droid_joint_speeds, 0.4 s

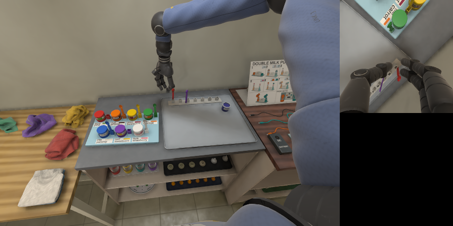R joints 111 30 -120 94 -69 14 125, 844 -190 178, 4 -1 -100, 89 45 3, 19, tips 0 -21 177, 15 20 178, -15 20 178. Torso joints 764. Base. Head -15 46. Camera 136 -27 720, 67 -18 -72, -26 -97 0

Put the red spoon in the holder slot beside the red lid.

[-0.06, 0.09, -0.01, -0.21, 0.03, -0.05, -0.40, 0.87, 0.000, 0.000, 0.000, 0.000, 0.000, 0.000, 0.000, 0.000, 0.000, -0.002, 0.000, 0.000, 0.000, 0.00, 0.00]
